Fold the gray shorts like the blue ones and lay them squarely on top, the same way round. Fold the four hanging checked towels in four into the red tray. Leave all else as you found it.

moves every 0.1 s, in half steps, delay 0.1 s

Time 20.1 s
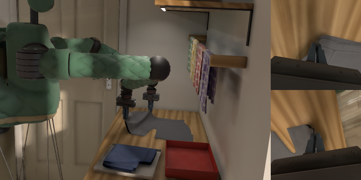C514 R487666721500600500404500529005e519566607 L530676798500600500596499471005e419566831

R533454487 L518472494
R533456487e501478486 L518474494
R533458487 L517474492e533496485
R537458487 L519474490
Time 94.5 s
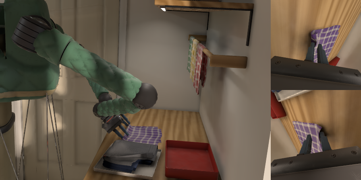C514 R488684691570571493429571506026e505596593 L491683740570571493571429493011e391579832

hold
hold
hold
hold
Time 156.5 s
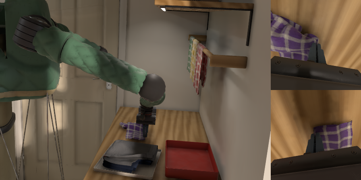C514 R517685695500600500400500509002e511582577 L521685737500600499600500490002e433580814

hold
R500498498 L500498498
hold
hold
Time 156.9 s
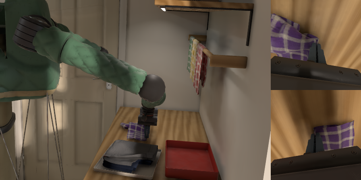C514 R519686694500600500400500509002e511582577 L523686737500600499600500490002e434580813

hold
hold
L500496498
R500496496 L502496496
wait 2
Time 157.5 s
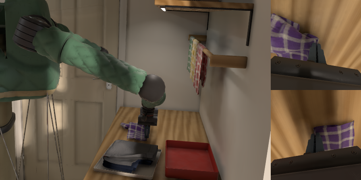C514 R519686694500600500400500509002e511582577 L523686737500600499600500490002e434580813

R498498498
hold
R500498498500500500510 L500498498502500500510
R504496498500500500507 L504496498502500500507
R508496497500500500515 L506496497500500500516
R508494497 L508494497
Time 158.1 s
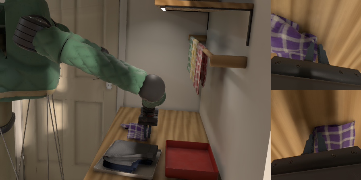C514 R520686694500600500400500509012e511582577 L524686737500600500600500490008e435581812

R506492497500500500510 L506494497500500500507
R504490498 L502490498
R502482498e505492510 L500480498
R500470498 L500468496
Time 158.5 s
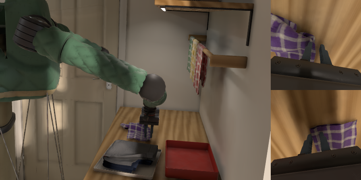C514 R521685694500600500400500509022e511581577 L525685737500600500600500490023e436580812

R500456498500500500503 L500456498500500500503e512484499
R498450496 L500450498
R500454498 L500454498
R498476498 L498476496
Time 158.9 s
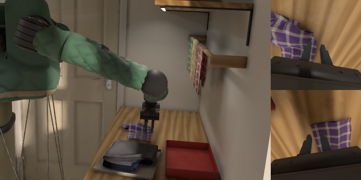C514 R522676694500600500400500509025e513577576 L526676736500600500600500490026e435576814

hold
hold
hold
R486498497 L492492503
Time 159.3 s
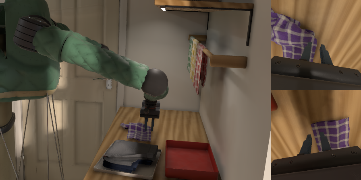C514 R522674694499600500400499509025e513575576 L526675736500600500600500490026e435575814

R470498497500500500503 L483486508500500500503
R449500496 L473480512
R434500498500500498506e497512508 L465476517500500500505
R422502499e497512510 L460472522
